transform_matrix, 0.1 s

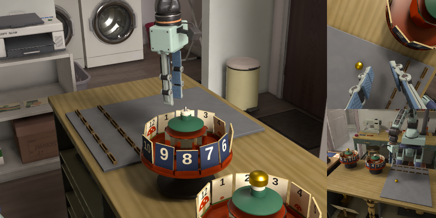R 573 -127 158, 3 -3 -100, -79 -61 0, 41. Base. Camera 119 -1088 582, 37 84 -40, 91 -42 -3
matrix: 0.608 -0.793 0.028 0.573 -0.793 -0.609 -0.033 -0.127 0.043 -0.002 -0.999 0.158; gripper: 0.041
base: 0.000 0.000 0.000

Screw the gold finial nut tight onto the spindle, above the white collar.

matrix: 0.726 -0.687 0.032 0.583 -0.687 -0.726 -0.028 -0.119 0.043 -0.001 -0.999 0.148; gripper: 0.042
